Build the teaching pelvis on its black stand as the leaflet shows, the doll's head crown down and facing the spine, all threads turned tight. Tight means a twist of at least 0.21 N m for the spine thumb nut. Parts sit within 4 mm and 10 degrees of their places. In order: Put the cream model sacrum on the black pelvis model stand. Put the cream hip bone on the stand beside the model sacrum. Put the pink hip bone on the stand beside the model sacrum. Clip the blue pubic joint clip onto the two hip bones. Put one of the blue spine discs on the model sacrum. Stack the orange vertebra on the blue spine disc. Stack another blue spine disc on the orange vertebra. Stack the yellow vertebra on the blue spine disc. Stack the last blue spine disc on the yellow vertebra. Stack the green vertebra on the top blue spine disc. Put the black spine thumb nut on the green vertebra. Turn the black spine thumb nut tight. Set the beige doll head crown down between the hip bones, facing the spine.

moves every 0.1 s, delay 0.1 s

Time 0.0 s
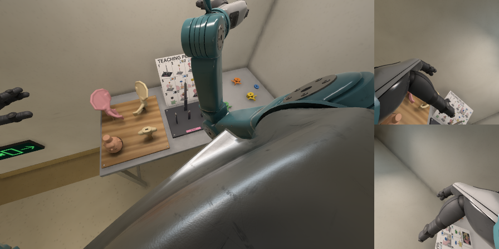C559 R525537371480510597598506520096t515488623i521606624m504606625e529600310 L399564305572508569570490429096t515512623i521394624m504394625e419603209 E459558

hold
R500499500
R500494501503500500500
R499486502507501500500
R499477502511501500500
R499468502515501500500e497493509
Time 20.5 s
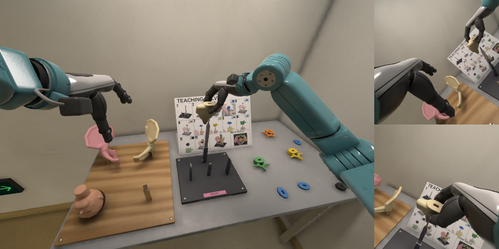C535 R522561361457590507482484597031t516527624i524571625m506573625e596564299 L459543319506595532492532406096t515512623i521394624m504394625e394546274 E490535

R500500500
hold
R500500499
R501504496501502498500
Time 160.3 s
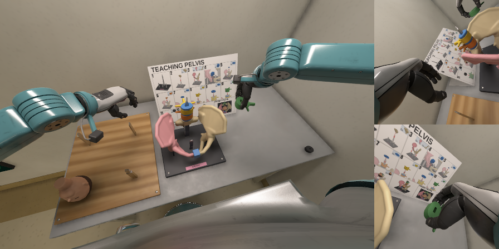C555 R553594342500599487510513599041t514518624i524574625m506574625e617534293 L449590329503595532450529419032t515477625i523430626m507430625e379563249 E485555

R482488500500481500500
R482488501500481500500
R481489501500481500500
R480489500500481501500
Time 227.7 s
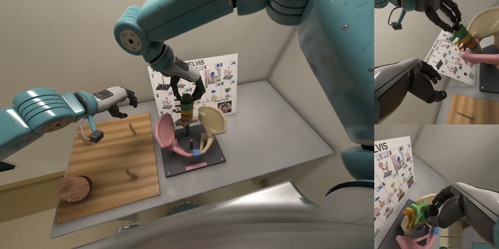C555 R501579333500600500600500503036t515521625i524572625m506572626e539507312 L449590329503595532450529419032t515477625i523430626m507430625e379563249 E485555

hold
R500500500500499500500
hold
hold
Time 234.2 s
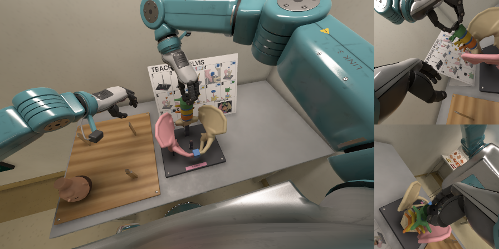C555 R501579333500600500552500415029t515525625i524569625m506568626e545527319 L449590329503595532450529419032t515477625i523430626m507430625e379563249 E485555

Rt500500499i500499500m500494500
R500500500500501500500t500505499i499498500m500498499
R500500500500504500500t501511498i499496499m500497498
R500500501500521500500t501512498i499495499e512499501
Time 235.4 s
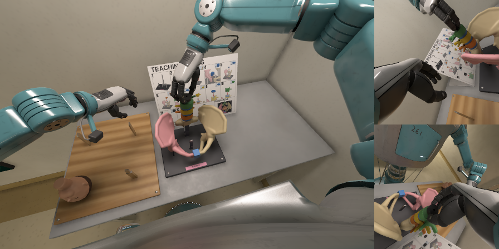C555 R501579333501600501423501436025t515527624i524567625m506566625e576524318 L449590328503595532450529419032t515477625i523430626m507430625e379563249 E485555

R500499499500554501500
R499499500500549501500e519467482
R499500500500542501500
R499500500500538500500e488448481
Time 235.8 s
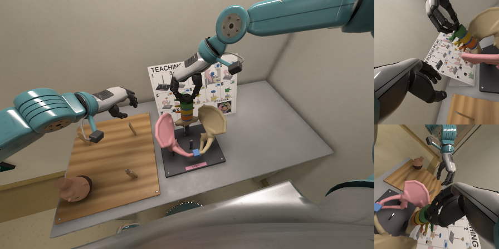C555 R501580333500600501400500505025t514527624i524567625m506566625e589515311 L449591329503595532450529419032t515477625i523430626m507430625e379564249 E485555

R499500500500533500500e474443479
R499499500500528500500e471453481
R500499500499525500500e479472488
R500500499500526500500e491493498
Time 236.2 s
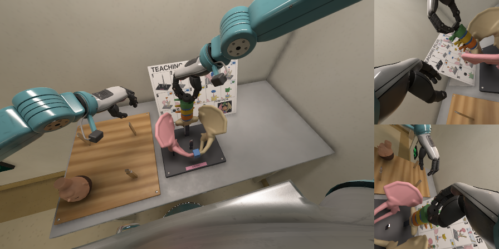C555 R501579333500600500413500549025t513527624i524566625m506566625e582494303 L449590329503595532450529419032t515477625i523430626m507430625e379563249 E485555

R499501499500534499500t504514497e499513510
R499500500501545499500e496525519
R499500501501551500500e481521520
R499500501501554500500
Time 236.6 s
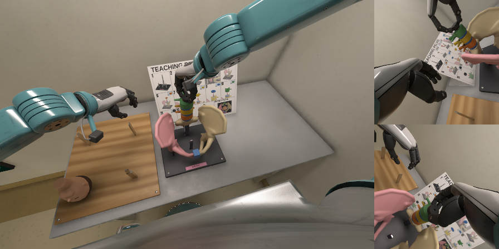C555 R501579333500600499443501582024t514528624i524567625m506567625e579497306 L449590329503595532450529419032t515477625i523430626m507430625e379563249 E485555

R499500501500555499500
R499500501500555499500e446496503
R499500501501555499500
R499500501501555499500e456512505
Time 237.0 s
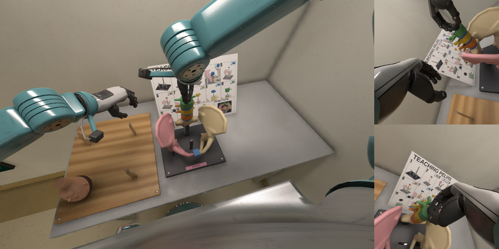C555 R501579333499600499529501596025t515527624i524567625m506566625e562498310 L449590329503595532450529419032t515477625i523430626m507430625e379563249 E485555

R499500501500555499500
R500500501499555499500
R500500500500554499500e467513500
R499500500500554499500
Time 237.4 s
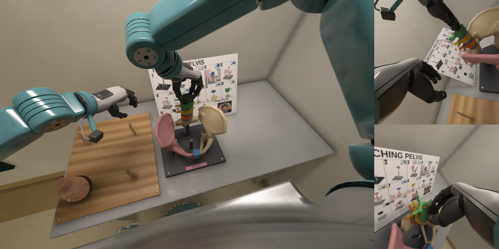C555 R501579333499600500589501546025t515527624i524566625m506566625e546503312 L449590329503595532450529419032t515477625i523430626m507430625e379563249 E485555

R499499500500539499500
R500500500499517499500
R500500500
hold
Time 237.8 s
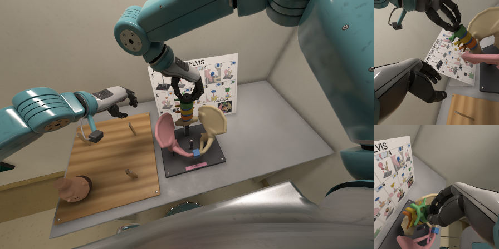C555 R501579333500600500600500503025t515527624i524567625m506566625e539507312 L449590329503595532450529419032t515477625i523430626m507430625e379563249 E485555

Rt503512497
Rt501505499i499497499m500498499
R500500500500499500500t500499500i500501500m500501500
R500500500500483500500i500501500
R500500500500462500500t500498500i500502500m500502500e513486497
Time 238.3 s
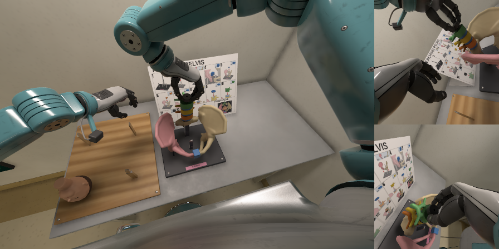C555 R501579333500600500600500506027t515526624i524568625m506567625e539507312 L449590329503595532450529419032t515477625i523430626m507430625e379563249 E485555

R500500500500449500500t500498500i500502500m500502500
R500499500500446500500t500496500i500504500m500504500
R500500500500446500500t500496500e533486498
R500500500500446500500t500497500
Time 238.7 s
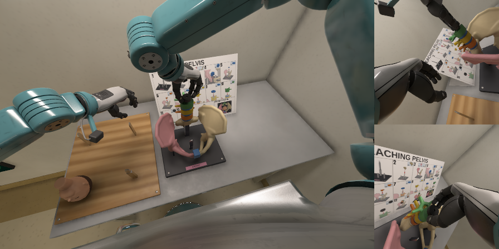C555 R501580333500600500569500572033t515523624i524571625m506570625e547502311 L449590329503595532450529419032t515477625i523430626m507430625e379563249 E485555

R500500499500446500500t500499500
R500499499499447500500m501501500e550502500
R500500500499447500500e553506498
R500500501500446501500
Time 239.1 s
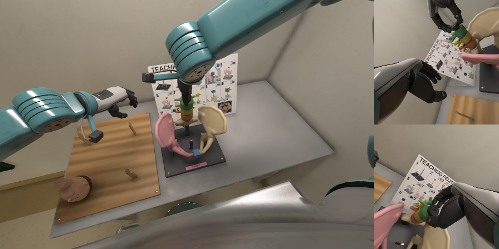C555 R501579333501600500497500600037t515521624i524572625m506572625e565500311 L449590329503595532450529419032t515477625i523430626m507430625e379563249 E485555

R501500501500449501500e548512494
R501500501500453500500
R500500500499456500500t500501500
R500501501499460500500
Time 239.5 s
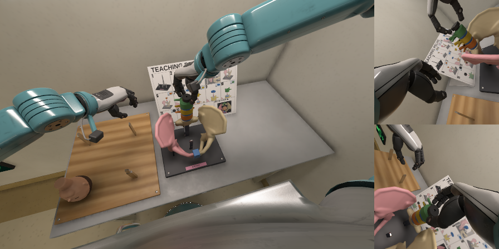C555 R501580333501600500430501571037t515521624i524572625m507572625e584504309 L449590329503595533450529419032t515477625i523430626m507430625e379563249 E485555

R500500503500464501500e514519502
R500499502500465501500e514536508
R500500501500463501500e510544511
R501501501500462500500
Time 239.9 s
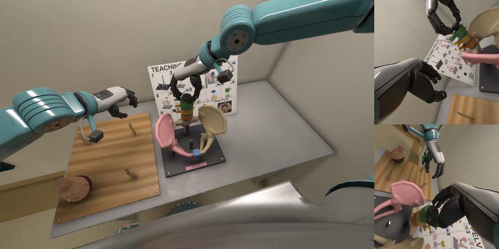C555 R501579333500600500403500525036t515522624i524572625m507572625e592513309 L449590329503595532450529419032t515477625i523430626m507430625e379563249 E485555

R501501500500458500500
R500500500500452500500
R499500500500447500500e466519516
R499500500500445500500
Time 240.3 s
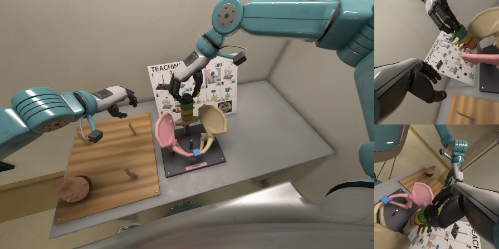C555 R501579333500600500408500461036t515522624i524572625m507572625e588527314 L449590328503595533450529419032t515477625i523430626m507430625e379563249 E485555

R499500500501445500500e451506513
R500501500501445499500
R500501500501445499500
R500501500501445499500e447498502
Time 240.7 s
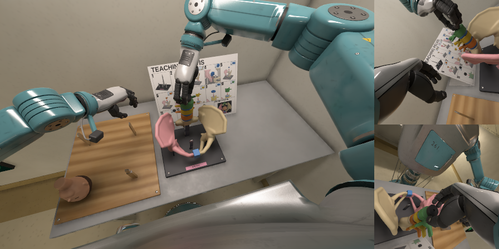C555 R501579333499600500465499406036t515522624i524572625m507572625e569531320 L449590329503595532450529419032t515477625i523430626m507430625e379563249 E485555

R500500500501446499500e452492498
R499500500502446498500e457485494
R500500500502455498500e468481493
R500499501502476498500
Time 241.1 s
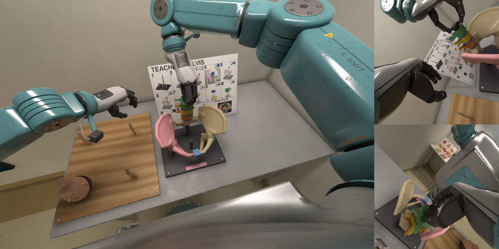C555 R501580332499600499541499409036t515522624i524572625m507572625e549529320 L449590329503595532450529419032t515477625i523430626m507430625e379563249 E485555

hold
hold
hold
R500500500t500505500i500495500m500495500
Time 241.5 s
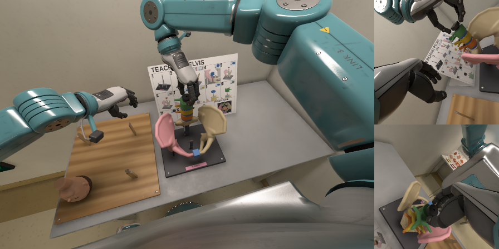C555 R501579333500600500552500415036t515522624i524572625m507572625e545526319 L449591329503595532450529419032t515477625i523430626m507430625e379564249 E485555

R501500500500501500500
Rt500505500i500495500m500495500
R500500500500502500500t501500500i500495500m500495500
Ri500499500m500495500
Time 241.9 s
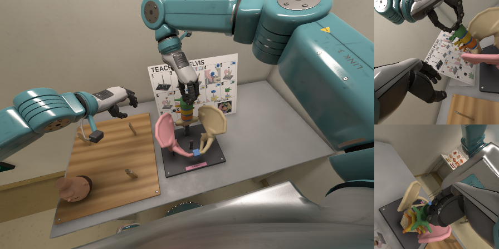C555 R501579333500600500551500414028t515525625i524568626m506567625e545526319 L449591329503595532450529419032t515477625i523430626m507430625e379564249 E485555

R500500500500505500500t500502500m500499500
R500501501500523500500t500508498i499497499m500498498
R500501501500543500500t501513497i499495499m500496498e527501504
R501500501500552501500
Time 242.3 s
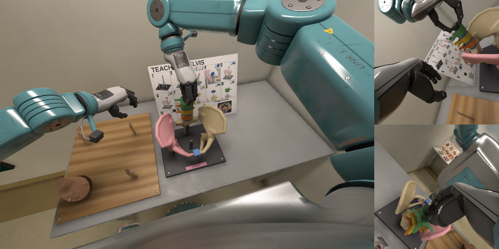C555 R501580333500600500538500407027t514525625i524567626m507566626e547527320 L449591329503595532450529419032t515477625i523430626m507430625e379564249 E485555

R501500500500554501500i499494498m499495498e546496502
R500500500500555500500t503512497i499493498m499494498
R500500500500555500500t503513497e552494494
R501499500500554501500m500494498e553490489
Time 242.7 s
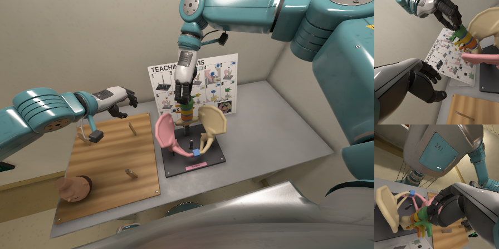C555 R501580333501600501462501408025t514527624i524566625m506566625e565525320 L449590329503595533450529419032t515477625i523430626m507430625e379563249 E485555

R501499499500554501500
R500500499500555501500e540479482
R500500499500554501500
R500499499500547502500
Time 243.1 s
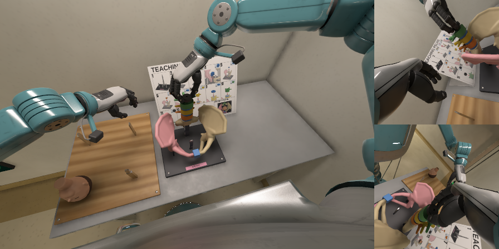C555 R501580333501600501404501473025t514527624i524566625m506566625e584520314 L449590329503595533450529419032t515477625i523430626m507430625e379564249 E485555

R500500499500541502500e501459482
R499500499500536501500
R499499498500529500500e473447479
R499499499500524500500e468453479
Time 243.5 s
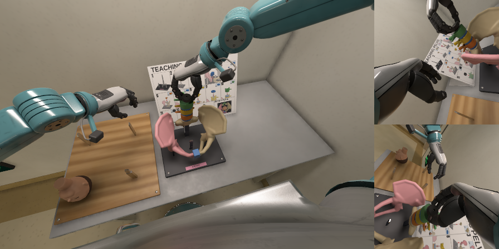C555 R501580333500600500405500531025t514526624i524566625m506566625e586502306 L449590329503595532450529419032t515477625i523430626m507430625e379563249 E485555

R500500499500521500500e474468484
R500500498500520500500e487486493
R500500498500521500500e499501502
R499500498500531499500t505514497e505516512
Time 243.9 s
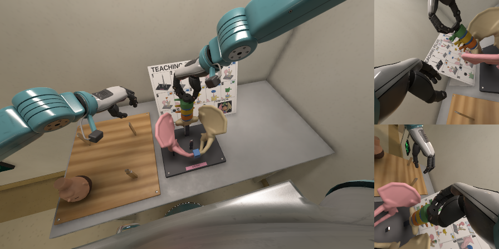C555 R501580333500600500419500559025t513526624i524566625m506566625e577489300 L449590329503595532450529419032t515477625i523430626m507430625e379563249 E485555

R499500499500543500500e501526519
R499500500501550500500e485522520
R499500499501553500500
R498500499501555500500
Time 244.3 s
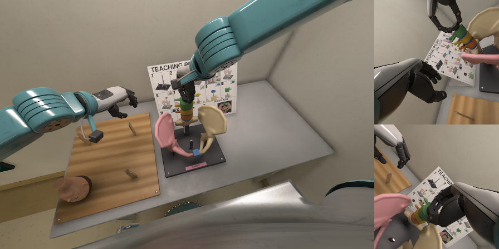C555 R501580333500600499470501595025t514527624i524566625m506566625e576497307 L449590329503595532450529419032t515477625i523430626m507430625e379563249 E485555

R498500500501555500500e446494501
R498500500500554499500
R498500500500554499500
R499500500500554499500
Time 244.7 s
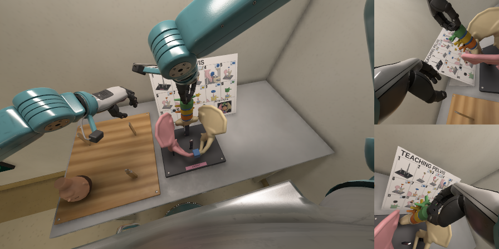C555 R501580333500600499548501588025t514527624i524566625m506566625e555496309 L449590329503595532450529419032t515477625i523430626m507430625e379563249 E485555

R499500500500554499500
R499500501500554499500
R499500501500554500500
R499500501500539500500
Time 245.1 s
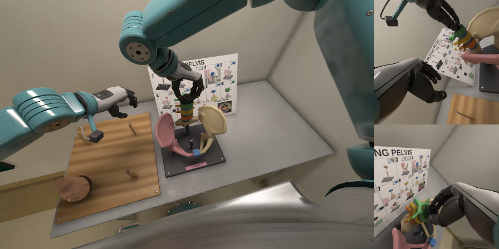C555 R501580333500600499593501537025t514527624i524566625m506566625e541502310 L449590329503595532450529419032t515477625i523430626m507430625e379563249 E485555

R499500501500517499500
hold
hold
Rt504512497m500495498
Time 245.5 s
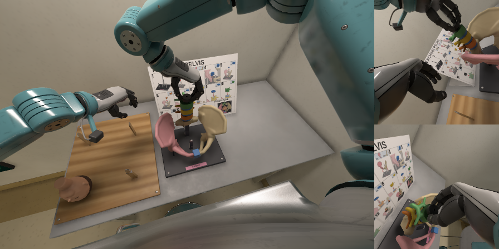C555 R501580333500600499600500503025t514527624i524567625m506566625e538506311 L449590329503595532450529419032t515477625i523430626m507430625e379563249 E485555

R500500501500495500500t502505499i499497499m500498499
R500500501500476500500t500499500i500501500m500501500
R500500501500457500500i500501500e514484496
R500500501500447500500t500498500i500501500m500502500
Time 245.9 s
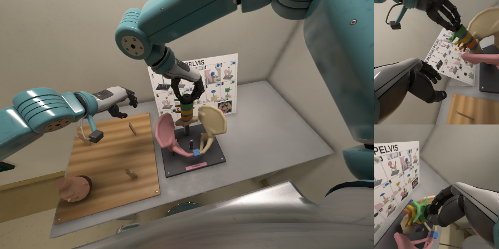C555 R501580333500600499597500525027t515526624i524568625m506567625e539505311 L449590329503595532450529419032t515477625i523430626m507430625e379563249 E485555

R500500500500445500500t500498500i500502500m500502500e533494504
R500499500500445500500t499496500i500504500m500504500
R500500500500446500500
R500500499500447500500t500497500
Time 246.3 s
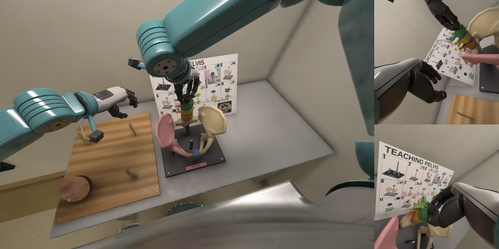C555 R501580333500600500548500588033t514523624i524571625m506571625e552501311 L449591329503595532450529419032t515477625i523430626m507430625e379564249 E485555

R500500499500446501500t501499500e551502498
R501500500500446501500
R501500500500447500500
R501500501500450500500e544512493
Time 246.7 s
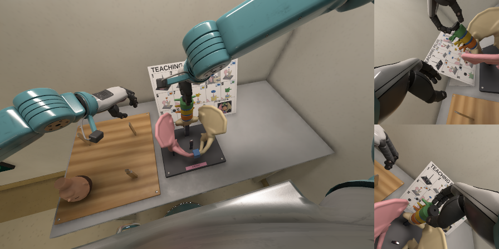C555 R501580333501600500471500596036t515521624i524572625m506572625e573502311 L449591329503595532450529419032t515477625i523430626m507430625e379564249 E485555

R501500501499453500500
R500500501499458501500
R500500502500462501500
R500500502500465500500
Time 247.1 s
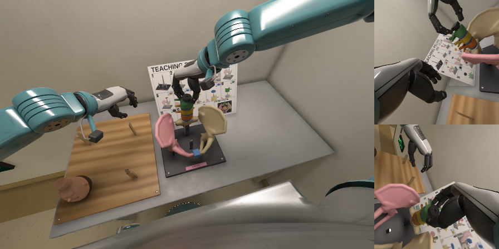C555 R501580333501600500418500557036t515521624i524572625m506572625e588507308 L449590329503595532450529419032t515477625i523430626m507430625e379563249 E485555

R499500501500464500500e511532508
R499500501500462501500e509549513
R501501501500461500500e501550513
R501500501500457500500
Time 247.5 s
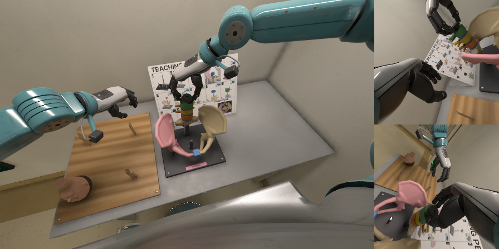C555 R501579333500600500400500507036t515521624i524572625m506572625e592519311 L449590329503595532450529419032t515477625i523430626m507430625e379563249 E485555

R500500500500450500500
R499501499500446500500
R499501500500445500500
R500500500501445500500e449505513
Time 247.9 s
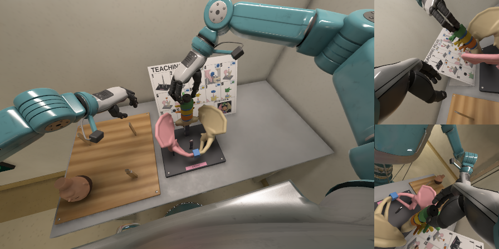C555 R501580333500600500421499438036t515521624i524572625m506572625e583532317 L449591329503595532450529419032t515477625i523430626m507430625e379564249 E485555

R500500500501445499500e447496508
R499500500501445499500
R499500500501446499500e449493500
R500500500502446499500e454487497
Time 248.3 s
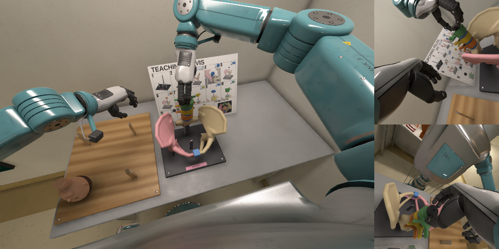C555 R501580333498600499490499400036t515521624i524572625m506572625e561533321 L449590329503595532450529419032t515477625i523430626m507430625e379563249 E485555

R500499501502446499500e461480493
R500499501502461499500e474482494
R501500501502483498500
hold
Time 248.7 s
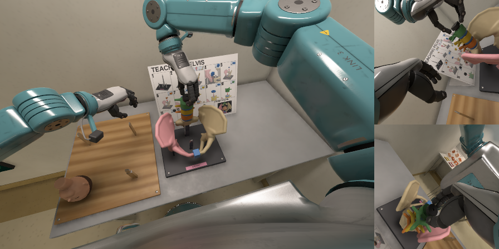C555 R501579333499600499551500414036t515521624i524572625m506572625e546527319 L449590329503595532450529419032t515477625i523430626m507430625e379563249 E485555

R501500501
Rt500502500i500499500m500499500
Rt500506500i500495500m500495500
hold
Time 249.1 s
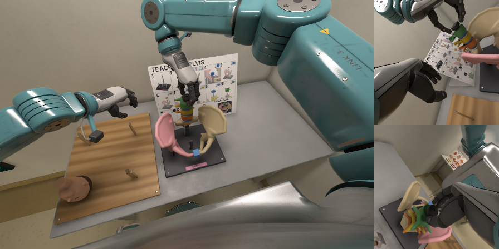C555 R501580333500600500552500415035t515522625i524572625m506571625e545527319 L449590329503595532450529419032t515477625i523430626m507430625e379563249 E485555

R500500501500501500500t500505500i500495500m500495500
R499500500500502500500t500499500i500495500m500495500
Rt500502500i500499500m500499500
R500500500500502501500t501507498i499498499m500498498
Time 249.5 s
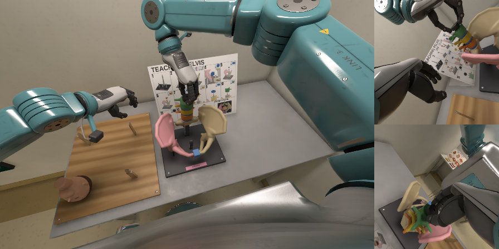C555 R501580333500600500551500414028t515524625i524567626m506567626e545527319 L449590329503595532450529419032t515477625i523430626m507430625e379563249 E485555

R500500501500517501500t501513497i499496499m500496498
R500500500500538500500t501515496i499494498m500494497e522501504
R500500500500550500500t501513497m500494498
R500500500500554500500i499493498e544499502
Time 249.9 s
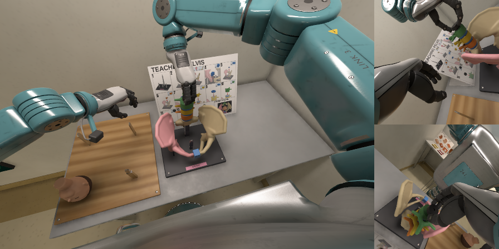C555 R501580333500600500516500401025t515527624i524567625m506566625e550527320 L449590329503595532450529419032t515477625i523430626m507430625e379563249 E485555

R500500500500554500500
R500500500499554501500e552494495
R500500500499554501500
R500500500500554501500
